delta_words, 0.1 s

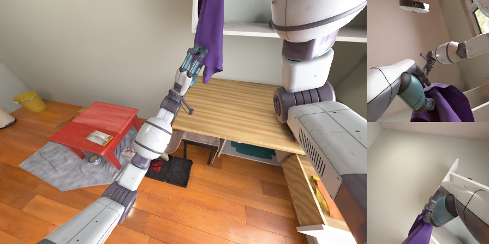R 73 -78 528, -20 77 61, -23 -64 73, 0, tips 20 46 154, 31 61 154, 7 61 153. L 70 162 500, 59 -59 55, 15 75 64, 38, tips 21 -26 153, 30 -85 155, 6 -85 154. Base. Head 0 46. Camera 1353, 0 72 69, 100 0 0

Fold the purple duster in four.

R right 0t505532487i497480491m500494497 L right 0 tipaway 0 close 9t500495500i500505500m500505500 B500500500 E500500
